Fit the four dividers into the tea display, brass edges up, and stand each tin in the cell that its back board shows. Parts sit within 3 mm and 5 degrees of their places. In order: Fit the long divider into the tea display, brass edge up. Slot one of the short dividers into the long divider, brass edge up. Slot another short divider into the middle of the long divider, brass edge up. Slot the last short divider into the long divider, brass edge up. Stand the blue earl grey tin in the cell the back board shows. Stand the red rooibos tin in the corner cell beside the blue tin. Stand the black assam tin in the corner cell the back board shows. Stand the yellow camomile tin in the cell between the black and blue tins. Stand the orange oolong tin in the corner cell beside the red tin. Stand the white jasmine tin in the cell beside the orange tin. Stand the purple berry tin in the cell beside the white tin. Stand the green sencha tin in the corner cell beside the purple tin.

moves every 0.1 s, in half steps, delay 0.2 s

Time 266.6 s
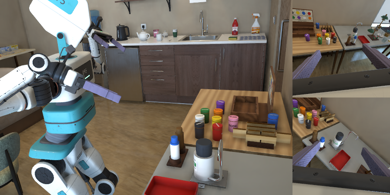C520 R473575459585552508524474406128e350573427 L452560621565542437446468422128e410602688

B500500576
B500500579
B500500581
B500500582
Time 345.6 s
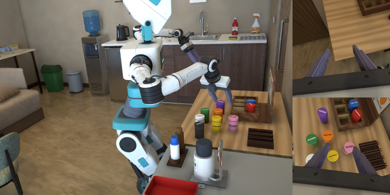C520 R584624548537583542575500434071e499579480 L587614703551582473454500411070e482554748

R412518452499484502500
R414524452500484500500e400482513
R419534458502486501500e414488519
R430542468501486503500
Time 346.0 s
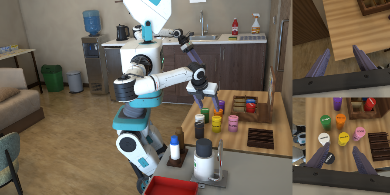C520 R564628537531583546583499444071e475575479 L587614703551582474454500411070e482554748

R455544484499488502500
R478542495499492502500
R492526500499496502500
R497508501
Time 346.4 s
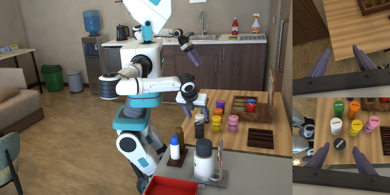C520 R551636531527583549588500452071e460573483 L587614703551582474454500411070e482554748

hold
R500500500
R502502501
R504514508
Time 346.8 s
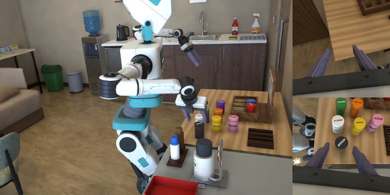C520 R551639531526583549588500453071e460572483 L587614703551582474454500411070e482554748

R507528517
R510534522
R512534521
R511530518
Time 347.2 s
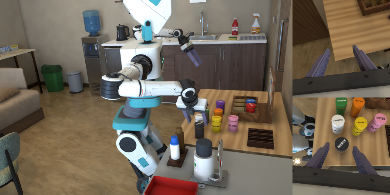C520 R552643534526583549588500453071e462573482 L587614703551582474454500411070e482554748

R508524515
R504514508
R501504503
hold
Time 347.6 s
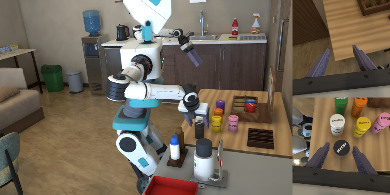C520 R554649538526583549588500453071e468574481 L587614703551582474454500411070e482554748

hold
R500500500500500500465
hold
hold
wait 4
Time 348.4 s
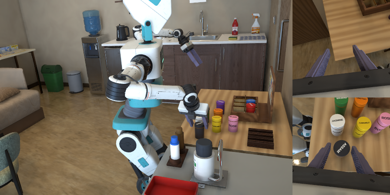C520 R554649538526583549588500453053e468574481 L587614703551582474454500411070e482554748

hold
R500494500500500500490
R502470501500502500500
R507442504500506500500
R520426517500508500500
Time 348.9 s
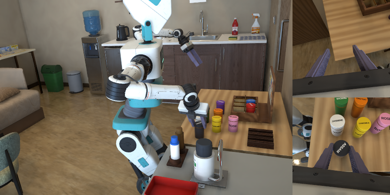C520 R554648538526583549588500453047e468574481 L587614703551582474454500411070e482554748

R535420530500510500500
R550426543500514500500
R563436553501514498500
R571448562501514498500
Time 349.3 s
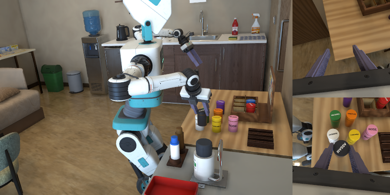C520 R560632542529584546585500447047e470574480 L587614703551582474454500411070e482554748

R574458565503516499500
R578466566503516499500e618506510
R580472567500516500500e621498521
R581478569500516500500e620492531
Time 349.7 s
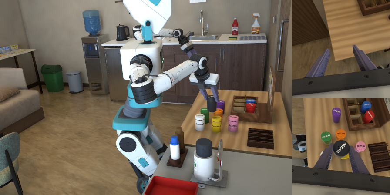C520 R575621556534583543578500438047e492578479 L587614703551582474454500411070e482554748

R580484571501514498500e611494539
R580488571501514498500
R581492569501516498500
R581496569501516498500
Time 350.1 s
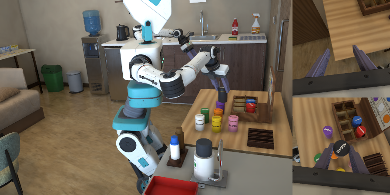C520 R593616572539584539571500429047e519577486 L587614703551582474454500411070e482554748

R581500569501514498500
R581504569501514498500
R581506569503516499500
R581512569501516498500
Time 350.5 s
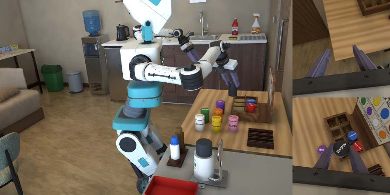C520 R611616587543584534562500422047e540576501 L587614703551582474454500411070e482554748

R582516567501514498500
R580520567501514498500
R578526566501516498500
R576534564501516498500
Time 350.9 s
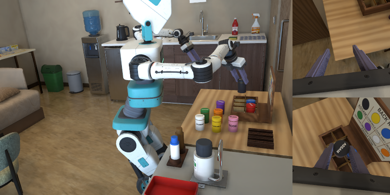C520 R629618603547584529553500415047e554575520 L587614703551582474454500411070e482554748

R568542557501514498500
R549546538501510498500
R529542520501508498500
R515526507
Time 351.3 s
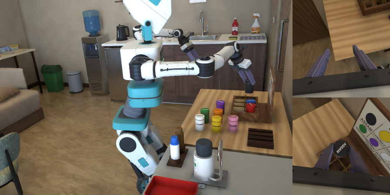C520 R644626617549584524543500410047e562577542 L587614703551582474454500411070e482554748

hold
hold
hold
hold
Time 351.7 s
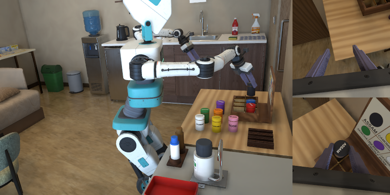C520 R647630619551583522541500409047e563579548 L587614703551582474454500411070e482554748

R501524498
R501548496
R501558498
R500556500
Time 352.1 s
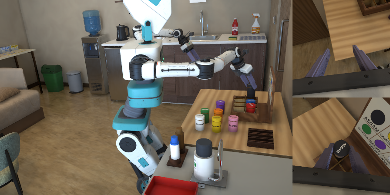C520 R647634618550583522541500409047e563580548 L587614703551582474454500411070e482554748

R500544500
R500530500
R500516500
R500506500500500500511
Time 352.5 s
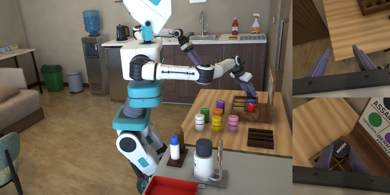C520 R647645618551583523541500409047e562586548 L587614703551582474454500411070e482554748

hold
hold
hold
hold
hold
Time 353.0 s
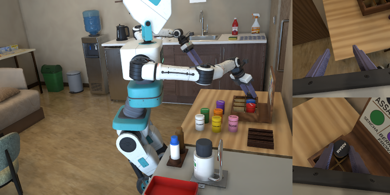C520 R647646618551583523541500409047e562587548 L587614703551582474454500411070e482554748

hold
hold
R500472500
R497444497
R485434487500496500500
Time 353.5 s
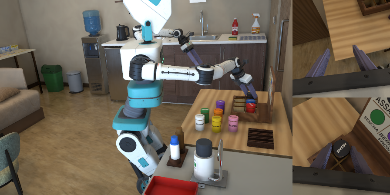C520 R647646618551583523541500409058e562588548 L587614703551582474454500411070e482554748

R471442472500492500504
R454452452500490500500e485474422
R440460437500488500506e474478404
R431472432502486501500
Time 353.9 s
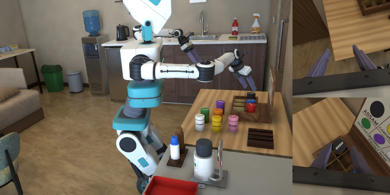C520 R643632614550583525544500410058e562582541 L587614703551582474454500411070e482554748

R430480430501486503500
R430488430499488502500
R428490429499488502505
R428494427499486502500
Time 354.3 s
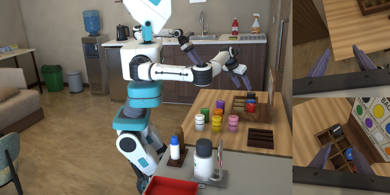C520 R628626598548583530553500415064e554579520 L587614703551582473454500411070e482555748

R428496427499486502500
R428500429499486502500
R428502429499486502504
R428506427499488502500
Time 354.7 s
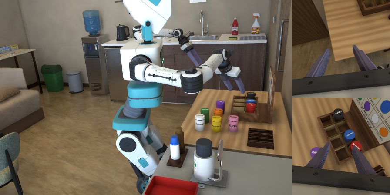C520 R612624582545583534561499421069e540579501 L587614703551582473454500411070e482555748

R428508427500488500500
R428510427502486501500
R428514427501486503500
R430516430499486502500
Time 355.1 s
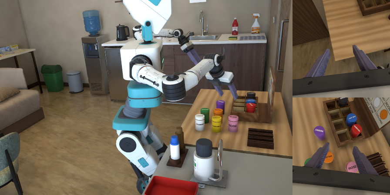C520 R596625566542582538568499427073e521580487 L587614703551582473454500411070e482555748

R429524432499488502500
R436532438499488502500
R444538445500488500500
R464542468500490500500
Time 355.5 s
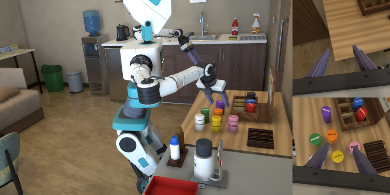C520 R581630551538582542575500434073e497580479 L587614703551582473454500411070e482555748

R483542486499494502500
R495526496
hold
R500500500
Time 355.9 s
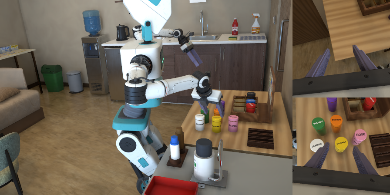C520 R574638545535582545579500439073e485579479 L587614703551582474454500411070e482555748

hold
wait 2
R508514509
R516528517
R517534520
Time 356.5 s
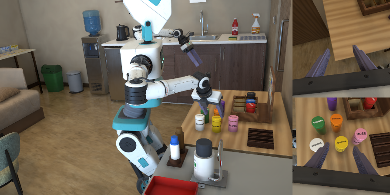C520 R574639544534583544579500439073e485579479 L587614703551582474454500411070e482555748

R516534517
R514530517
R510526514
R506514508e511496499
